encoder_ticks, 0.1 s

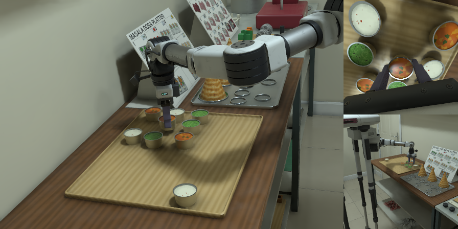R joints -59 85 96 101 96 85 -65, 741 75 47, 0 0 -100, 38 -92 0, 54. Torso joints 640. Base. Camera 267 1252 631, 33 -85 -41, -94 -32 -10
1371,3014,3140,3203,3145,3015,1309,54,640,0,0,2048

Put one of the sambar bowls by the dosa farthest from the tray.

1368,3035,3117,3231,3121,3035,1288,52,640,0,0,2048
